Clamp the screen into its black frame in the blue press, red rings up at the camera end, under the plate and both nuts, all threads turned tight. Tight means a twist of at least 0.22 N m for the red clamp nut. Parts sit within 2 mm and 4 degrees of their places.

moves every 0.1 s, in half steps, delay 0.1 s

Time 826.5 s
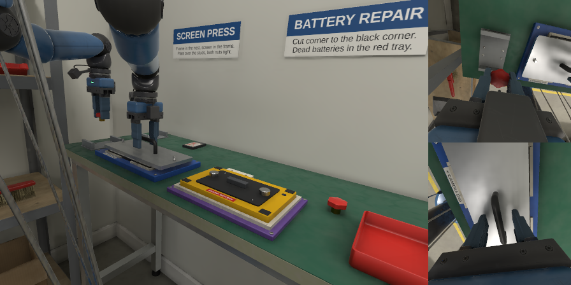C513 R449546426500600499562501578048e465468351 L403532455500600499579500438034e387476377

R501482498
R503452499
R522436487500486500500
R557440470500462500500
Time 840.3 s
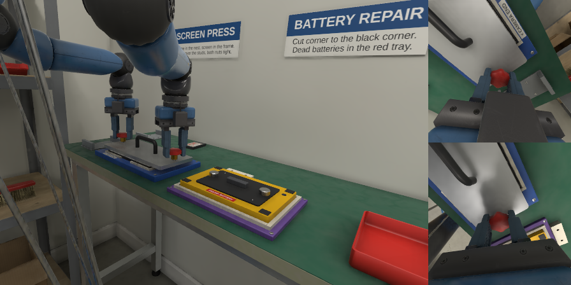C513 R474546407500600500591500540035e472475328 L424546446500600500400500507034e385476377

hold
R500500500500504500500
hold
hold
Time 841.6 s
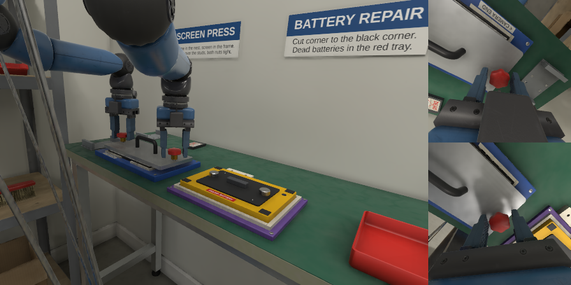C513 R474547407500600500597500525047e472475328 L424546446500600500403500524046e385476377

R500500500501396498500 L500498500500398500500
R500500500500394500500 L500500500500394500500
R500500500500394500500 L501500498502392501500
R500500500500394500500 L501500498500392500500
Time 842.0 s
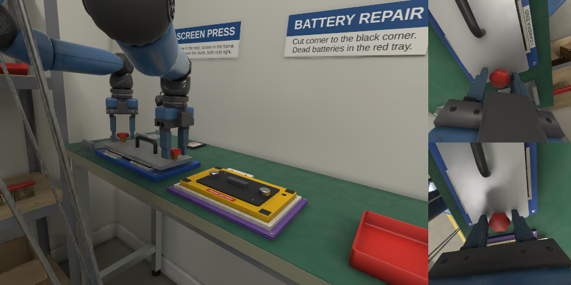C513 R474547407500600500558500582047e472475328 L424546446500600500410500456046e385476377

R499500497500394500500 L500500500500394500500
R500500500500392500500 L499500502500394500500
R500500500500394500500 L500500500500394500500
R500500500500394500500 L500500500500394500500
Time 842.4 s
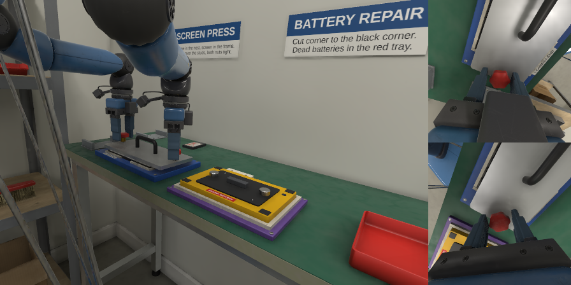C513 R474547407500600500481500598047e472475328 L424546446500600500470500405046e385476377

R500500500500394500500 L498500499500394500500
R500500500501394498500 L498500499500394500500
R500498500501394498500 L501498498500394500500
R500498500498392499500 L500498500500394500500
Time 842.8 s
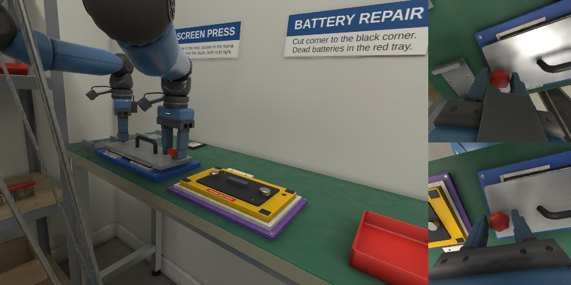C513 R474547407500600501416500555047e472475328 L424546446500600500548500412046e385476377

R500500500498394499500 L500500500500394500500
R500500500500394500500 L500500500500392500500
R500500500500394500500 L500500500500392500500
R500500500500394500500 L500500500500394500500
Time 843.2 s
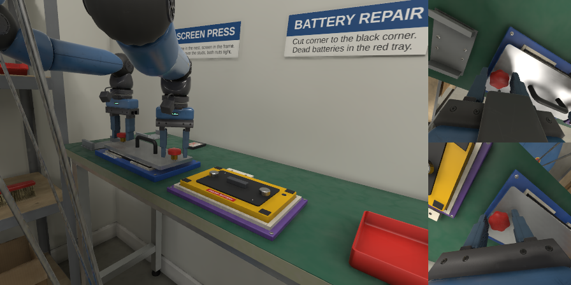C513 R474547407500600500403500477047e472475328 L424546446500600500597500474046e385476377

R500500500501394498500 L500500500500394500500
R500498500501394498500 L500500500502394501500
R498498499500392500500 L500500500502394501500
R500500500500392500500 L501498498501394498500
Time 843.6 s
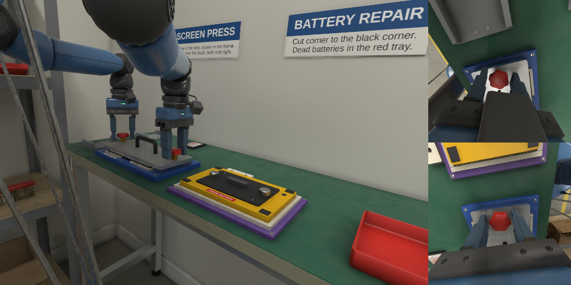C513 R474547407501600501449501414047e472475328 L424546446499600500586501552046e385476377

R501500498500394500500 L500498500501394498500
R501500498500394500500 L500500500500394500500
R500500500501394498500 L500500500500392500500
R500500500501402498500 L500500500500400500500
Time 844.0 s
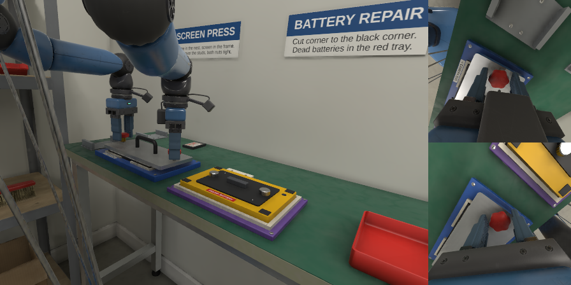C513 R474546407500600500527500404047e472475328 L424546446500600500522500597046e385476377

R500500500500438500500 L500500500500438500500
R500500500500478500500
hold
hold
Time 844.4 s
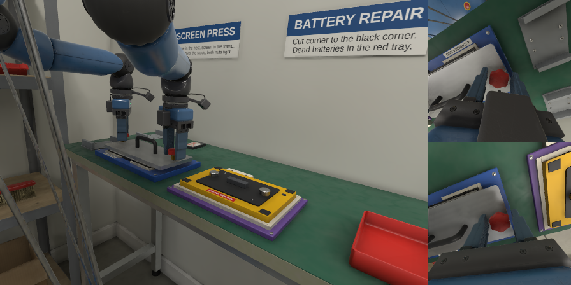C513 R474547407500600501568500427047e472475328 L424546446500600500475500597046e385476377

R500498500500500500460 L500500500500500500460
R500500500500500500460 L500500500500500500460
R500500500500500500460 L500498500500500500460
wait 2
R500500500500500500463 L497500501502500501464
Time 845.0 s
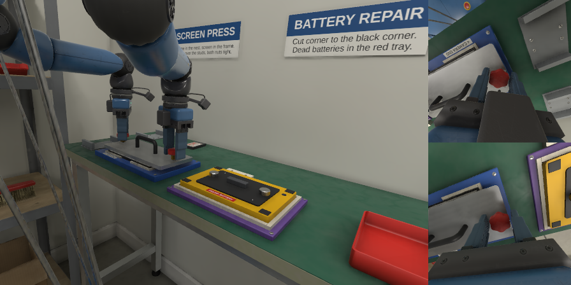C513 R474547407500600501568500427037e472475328 L424546446500600500475500597035e385476377

hold
hold
R498500499500524500500 L500500500500524500500
R498500499500568500500 L500500500500566500500
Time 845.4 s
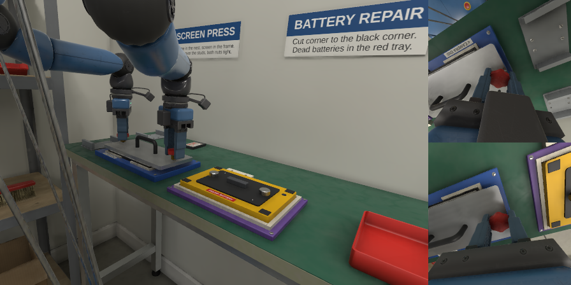C513 R474547407500600501567500425035e472475328 L424546446500600500477500597034e385476377

R498500499500596500500 L499500502500596500500
R498500499500606500500 L499500502500606500500
R497500501499608502500 L499500502500608500500
R497500501499606502500 L499500502500606500500
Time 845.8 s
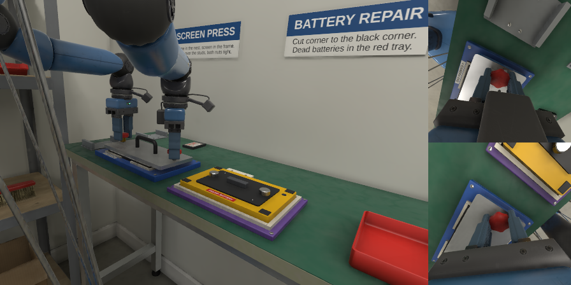C513 R474547407501600500502500400035e472475328 L424546446500600500546500589034e385476377

R497500501502606501500 L499500502500606500500
R497500501502608501500 L499500502500606500500
R497500501501608503500 L499500502500606500500
R499500502502606501500 L499500502500608500500
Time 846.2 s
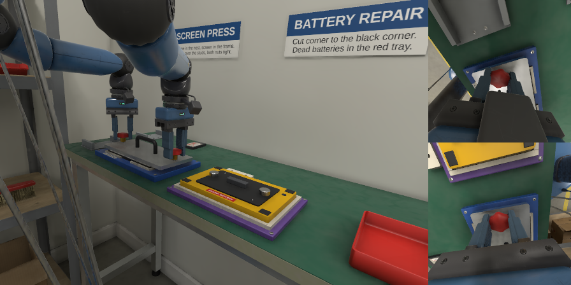C513 R474547406501600500429500429035e472475328 L424546445500600500596500529034e385476377

R499500502502606501500 L499500502500608500500
R499500502502608501500 L501500503500606500500
R499500502502608501500 L501500503500606500500
R499500502502606501500 L501500503500608500500
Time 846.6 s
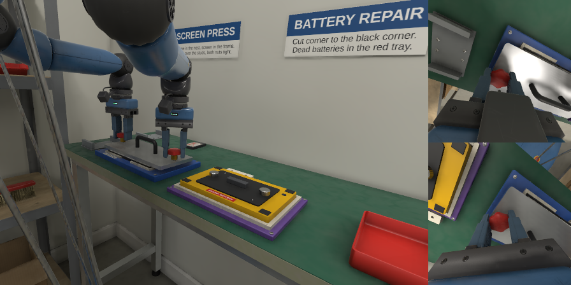C513 R474547406501600500400501502035e472475328 L424546446500600500587500451034e385476377

R499500502502606501500 L501500503500608500500
R499500502502608501500 L501500503500606500500
R499500502502608501500 L501500503500606500500
R499500502502606501500 L501500503500608500500
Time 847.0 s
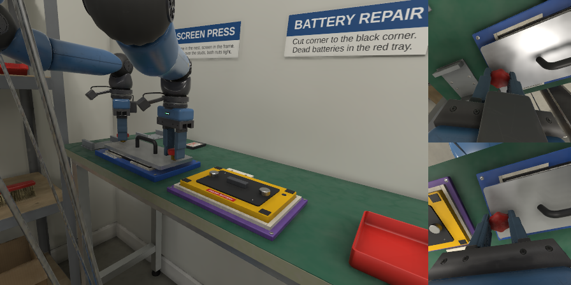C513 R474547406500600500432500574035e472475328 L424546446500600500525500403034e385476377

R501500503503606499500 L502500501500608500500
R501500503503606499500 L502500501500606500500
R501500503503606499500 L502500501500606500500
R501500503503608499500 L502500501500606500500
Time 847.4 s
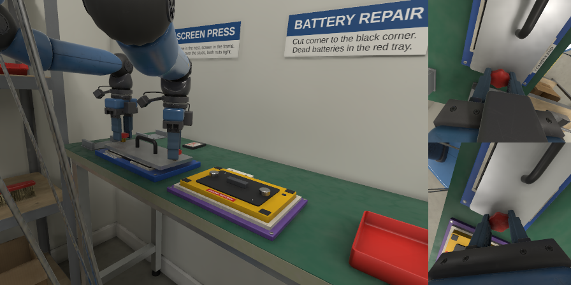C513 R474547407500600500506500600035e472475328 L424546446500600500447500415034e385476377

R502500501503608499500 L502500501500606500500
R500500500503606499500 L502500501500606500500
R500500500501606498500 L500500500502608501500
R500500500501606498500 L500500500502608501500
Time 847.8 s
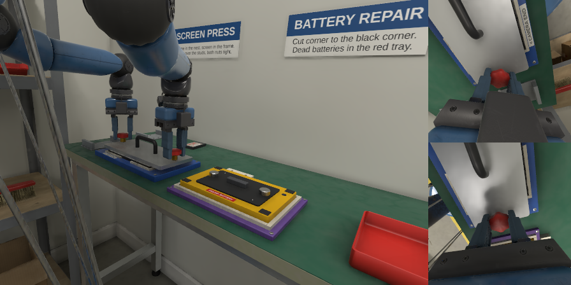C513 R474547407500600500576500565035e472475328 L424546446500600500402500479034e385476377

R500500500503582499500 L500500500500582500500
R500500500501540498500 L500500500500540500500
hold
hold
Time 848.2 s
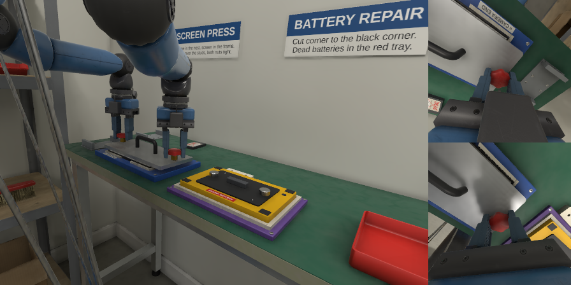C513 R474547407500600500598500522035e472475328 L424546446500600500404500527034e385476377

R500500500501500498512 L500500500500500500512
hold
hold
hold
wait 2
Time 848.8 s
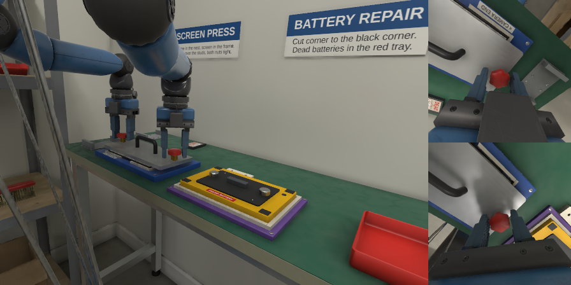C513 R474547407500600500598500522047e472475328 L424547446500600500404500527046e385476377

R500498500500492500500 L500500500500492500500
R500498500500456500500 L500500500500454500500
R500500500500416500500 L500500500500414500500
R500500500500398500500 L501500498500398500500
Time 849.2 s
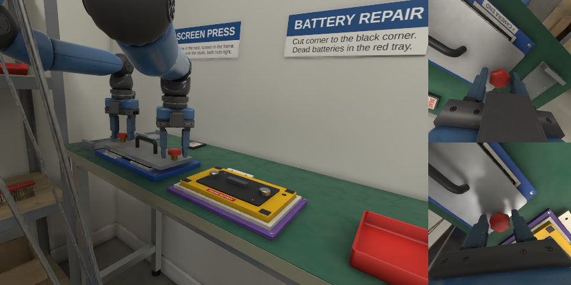C513 R474547407500600500593500536047e472475328 L424547446500600500401500513046e385476377

R500500500500394500500 L499500497500396500500
R500500500500394500500 L498498499500394500500
R500500500500394500500 L500498500500392500500
R500498500500392500500 L500500500500392500500
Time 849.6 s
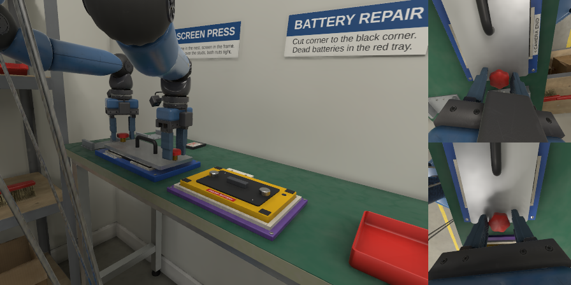C513 R474547407500600500541500591047e472475328 L424547446500600500421500439046e385476377

R500498500500392500500 L500500500500394500500
R500500500501394498500 L500500500500394500500
R501500498501394498500 L500500500500394500500
R501500498498394499500 L500500500500394500500
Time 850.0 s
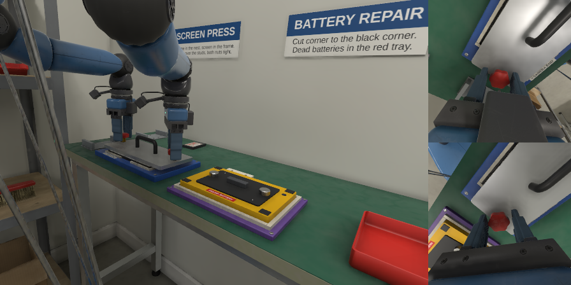C513 R474547407500600501462499592047e472475328 L424547446500600500489500401046e385476377

R500500500498394499500 L500498500500394500500
R499500502500394500500 L500498500500394500500
R500500500500394500500 L500500500500394500500
R500498500500392500500 L500500500500392500500
